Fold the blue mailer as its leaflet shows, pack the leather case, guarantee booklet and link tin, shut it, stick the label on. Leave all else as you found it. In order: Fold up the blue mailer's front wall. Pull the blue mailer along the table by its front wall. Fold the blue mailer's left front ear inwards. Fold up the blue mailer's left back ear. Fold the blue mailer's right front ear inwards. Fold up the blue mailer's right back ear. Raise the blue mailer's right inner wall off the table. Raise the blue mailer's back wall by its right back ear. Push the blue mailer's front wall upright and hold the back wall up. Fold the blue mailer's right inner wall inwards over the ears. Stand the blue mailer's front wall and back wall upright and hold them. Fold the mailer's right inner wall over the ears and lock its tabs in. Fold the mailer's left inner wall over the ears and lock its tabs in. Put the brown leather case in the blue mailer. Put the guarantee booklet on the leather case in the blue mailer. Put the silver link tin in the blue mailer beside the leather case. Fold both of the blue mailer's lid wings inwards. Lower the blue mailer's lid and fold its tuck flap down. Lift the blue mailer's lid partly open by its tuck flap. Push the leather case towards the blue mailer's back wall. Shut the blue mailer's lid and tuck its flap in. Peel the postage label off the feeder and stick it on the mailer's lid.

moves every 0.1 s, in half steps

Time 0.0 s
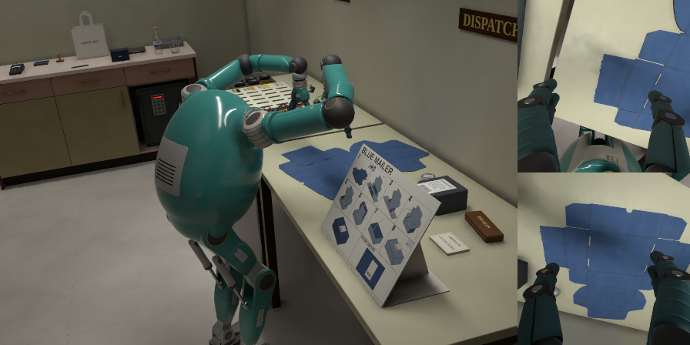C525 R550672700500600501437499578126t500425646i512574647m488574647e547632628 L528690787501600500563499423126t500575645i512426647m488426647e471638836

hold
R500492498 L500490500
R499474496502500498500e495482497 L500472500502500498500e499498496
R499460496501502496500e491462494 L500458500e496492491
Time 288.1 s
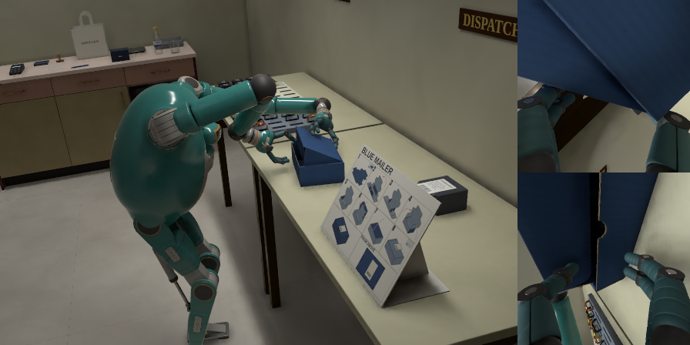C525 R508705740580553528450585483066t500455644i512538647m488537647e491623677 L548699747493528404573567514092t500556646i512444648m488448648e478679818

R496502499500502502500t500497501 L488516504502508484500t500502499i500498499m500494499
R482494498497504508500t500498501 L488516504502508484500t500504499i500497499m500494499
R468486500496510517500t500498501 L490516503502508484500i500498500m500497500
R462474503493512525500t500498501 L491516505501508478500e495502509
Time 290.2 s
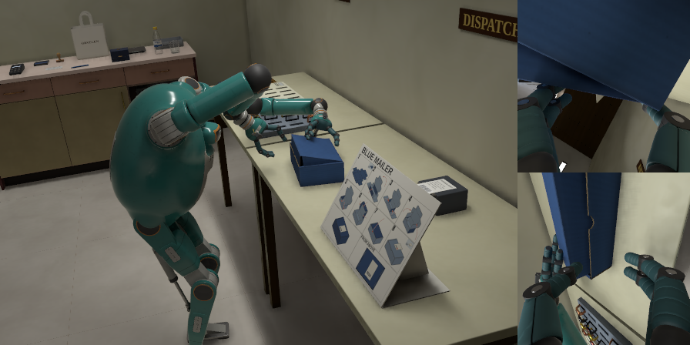C525 R497699739566573516429568482060t500461646i512538647m488537647e488613675 L546699747496529404591540508098t500557645i512440646m488445647e476681821

R495498495507508507500t500505500i500495500m500495500 L489544509509504491500t500503500i500510502m500496500
R484498484521526519500 L489538511508498503500i500510503
R477496477530538528500t500505500i500495500m500495500 L491530511507494511500i500510503
R477496475532542530500t500506499i500496499m500496499 L493518509506494515500i500511502
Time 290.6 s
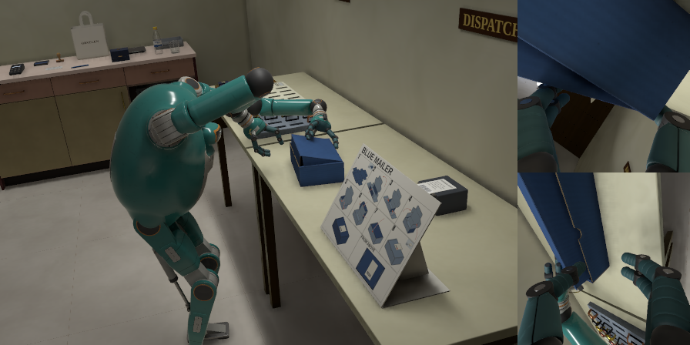C525 R493698736557580516418557508050t500466646i512533647m488533647e489615668 L545701748496529404585551512102t500560645i512440647m488441647e475682822

R479494475534544528500t500501500i500500501m500500501 L497506506502494518500t500502500i500509502m500498500
R484490474533546524500t500484503i500516503m500517503e499508448 L502496502501494520500t500502500
R492488473531548520500t500466503i500534502m500534502 L508490499499492522500t500503500i500504501m500498500
R500484472532550516500t500466500i500536499m500535499 L510488497499492524500i500496499m500498500e506486499
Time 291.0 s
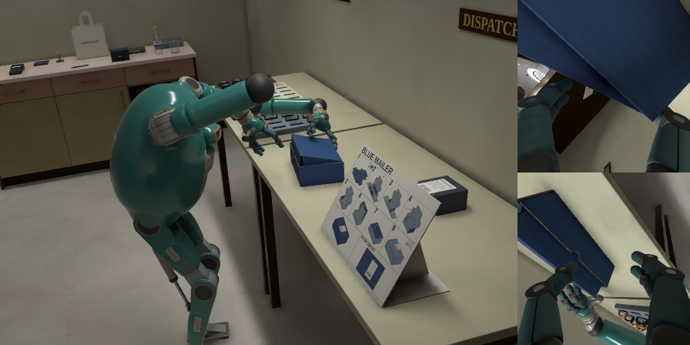C525 R490695730549585517421536549094t500444649i512555650m488555650e489617657 L546699749497529404574566517102t500562645i512447648m488439647e475681822

R504482471532550514500i500524497m500524497 L510492497499490526500t500502500i500491499m500498500e506488499
R507480473532550514500t500487496 L510492497499490526500i500491499e504490499
R507478475530550512500t500493498 L510490497499490526500t500502500i500493499m500498500
R507480473530550512500 L510496497499488526500
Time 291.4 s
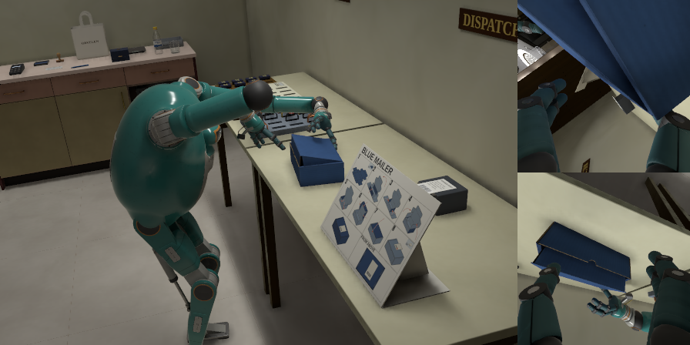C525 R491690724548586519443514581126t500426646i512571647m488572647e488619646 L548697748498528404558579522110t500564645i512438647m488437647e477678822

R507480475530548512500t500499500 L512494496499486526500
R505484477528542513500t500501500 L512496496499486526500
R504488481521534509500 L510496497499490520500
R502492488513522506500 L506500497499496510500
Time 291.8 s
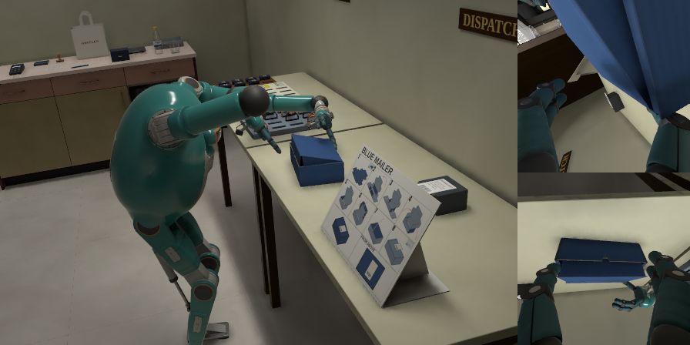C525 R492686720547586521469494595126t500427646i512572647m488572647e485620637 L551696747502528404542587526111t500565645i512437647m488437647e477677822

R501496494506512503500
L500502500
R502502500
hold
hold
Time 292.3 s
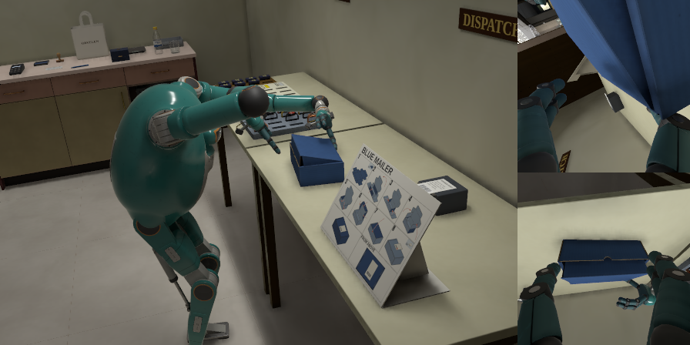C525 R493686719547586521472492596126t500427646i512572647m488572647e485620635 L551696747502528404542587526111t500565645i512437647m488437647e477677822

hold
hold
R498504500 L500504500
R498506498
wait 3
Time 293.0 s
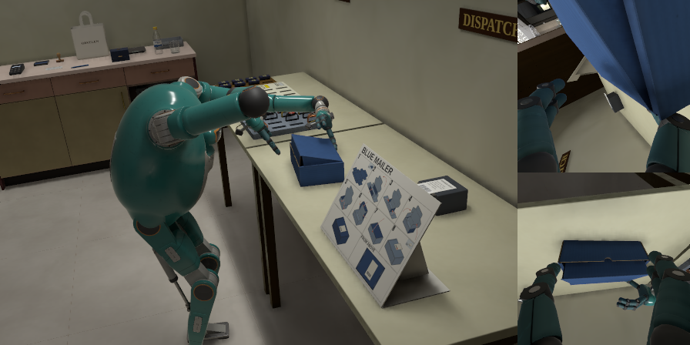C525 R492687719547586521472492596126t500427646i512572647m488572647e485620635 L551696747502528404542587526111t500565645i512437647m488437647e477677822

R535528508495508491500e516512530 L498502500
R571554515489514479500e530528559
R581560518487516477500
R574544515491514479500 L500500500
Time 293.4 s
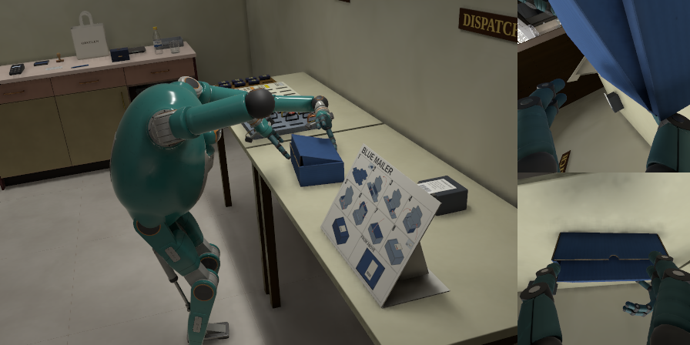C525 R504695722557581512480500598126t500427645i512572647m488572647e490625645 L551696747502528404542587526111t500565645i512437647m488437647e477677822

R554518509496508482500
R533486504498502488500
R523460503501500492500
R520448501501500494500
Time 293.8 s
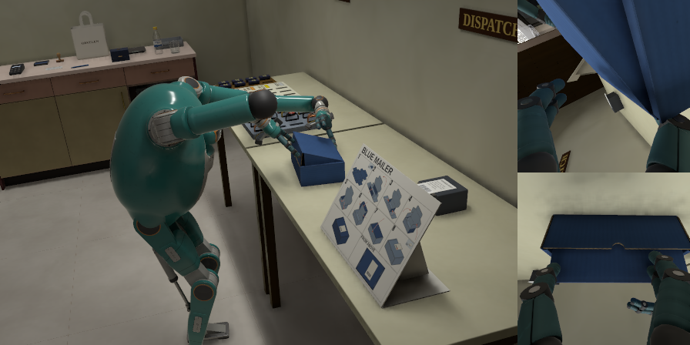C525 R512695723564576508483504598126t500427645i512572647m488572647e491626648 L550696747502528404542587526112t500565645i512437647m488437647e477677822

R523446503501500496500
R525446503m500499500 Lt500498501
R527452503
R525460503
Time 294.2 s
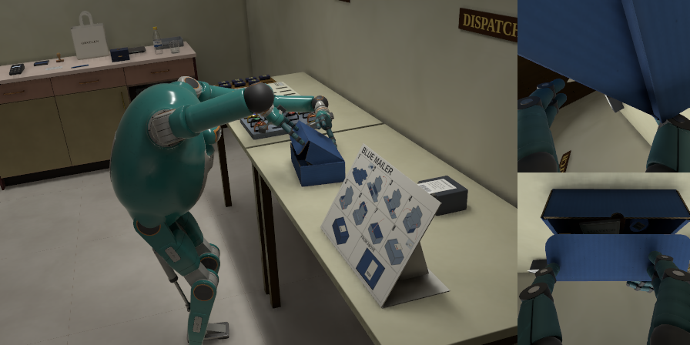C525 R517682724567574509483504598126t500426645i512572647m488572647e488620645 L550696747502528404542587526112t500566645i512437647m488437647e477677822

R518474502e494484499
R514484500t500502501e494484501 L498500498t500497500
Re498496500
R504498501
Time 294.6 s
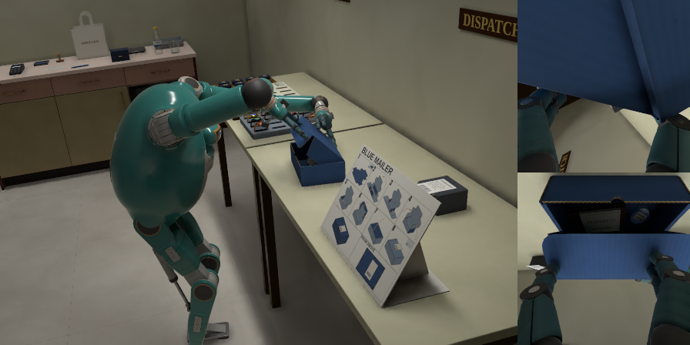C525 R520678724566574509483504598126t500426645i512572647m488572647e487617645 L550696747502528404542587526111t500565645i512437647m488437647e477677822

hold
Rt500502501
R498498500
R484480498503498508500
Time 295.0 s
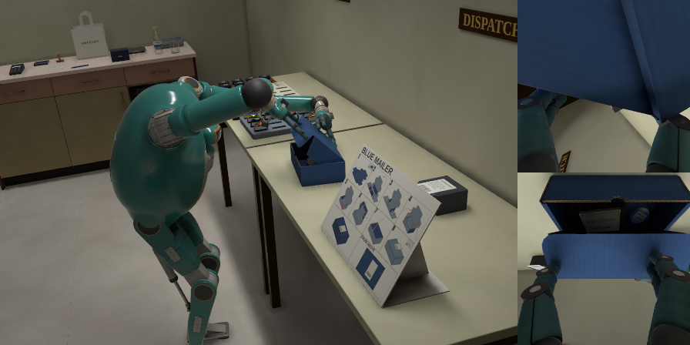C525 R519677724566575509483503598126t500427646i512572647m488572647e487617645 L550696747502528404542587526111t500565645i512437647m488437647e477677822

R467462496504494514500t500502500i500500499
R443462493505492520500
R424480490505490522500t500499500
R426512489506488517500t500498500i500501500 Lt500498501
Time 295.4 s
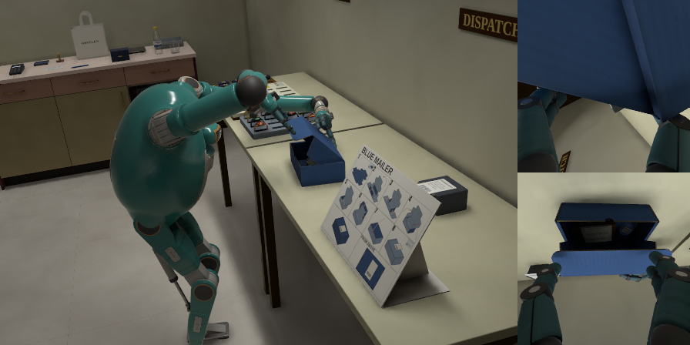C525 R506671722555582516476497597126t500427646i512572646m488572647e483613639 L550696747502528404542587526110t500564645i512437647m488437647e477677822

R440546490507488511500e496518470
R465568492508492503500e506532483
R485574496507496495500
R496560499505498495500
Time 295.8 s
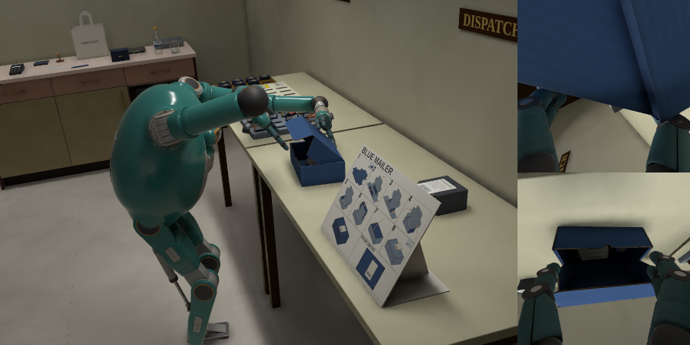C525 R500685721553582523471492595126t500426646i512573646m488572647e484620635 L550696747502528404542587526109t500563646i512437647m488437647e477678822

R498534500503498496500 Lt500499500
R500516500 Lt500501500
hold
hold
hold
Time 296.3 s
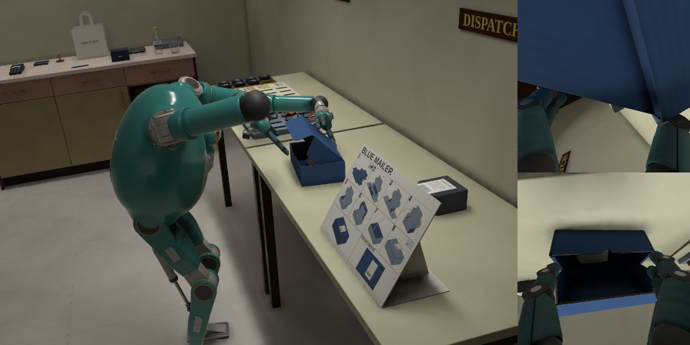C525 R500688721554581524471491595126t500426646i512573646m488572647e486623635 L550696747502528404542587526110t500564646i512437647m488437647e477677822

R520512499506496487500
R538524501513494474500
R549530502516494470500
R553530503516494468500
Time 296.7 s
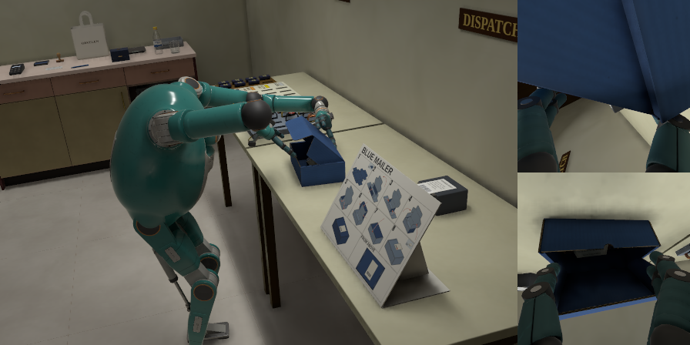C525 R507692722564570533466487593126t500426646i512573646m488572647e486631631 L550696747502528404542587526111t500564646i512437647m488437647e477677822

R561532504514496468500 Lt500500499
R567534505512498470500
R567536505510498481500e499546494
R563536504
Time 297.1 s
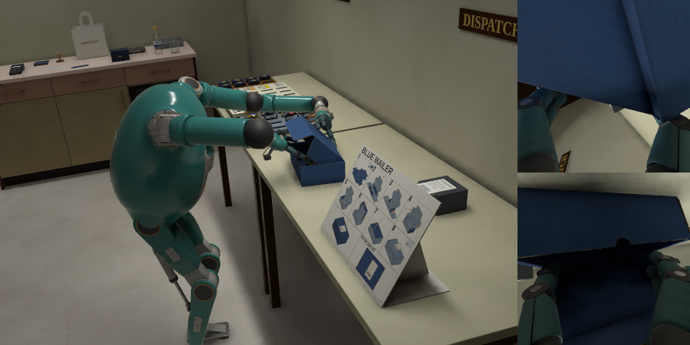C525 R521699723575553540462485591126t500426646i512573646m488572647e486644629 L550696747502528404542587526111t500564645i512437647m488437647e477677822

R557534505498500502500
R547538504493500511500
R535536504492500515500
R524534501490500519500 Lt500500501
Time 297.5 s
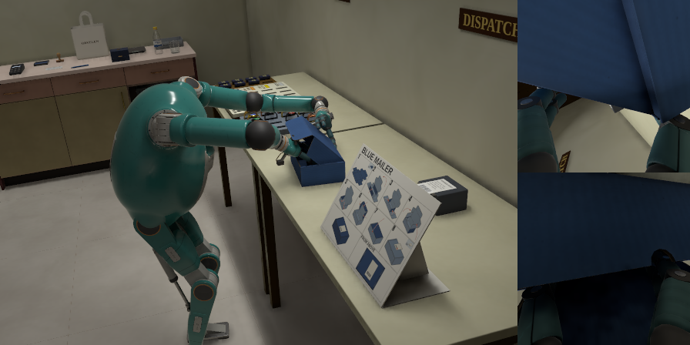C525 R531706725572557539462486591126t500426646i512573646m488572647e488645631 L550696747502528404542587526111t500564645i512437647m488437647e477677822

R514528502490500519500
R506520503494500515500
R502512500
Rt500501500
